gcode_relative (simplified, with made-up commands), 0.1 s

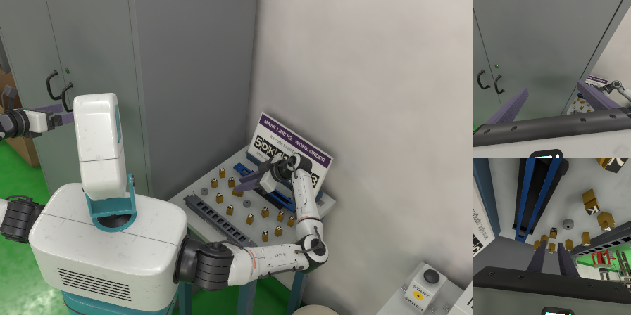R 556 -205 55, 13 69 -71, -98 18 0, 29. L 392 256 404, 85 -38 -37, -26 -90 34, 128. Base. Camera -614 -406 1405, 68 13 -72, 24 -97 5

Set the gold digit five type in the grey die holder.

T1 G91 G1 X-0.3 Y-0.1 Z-3.9
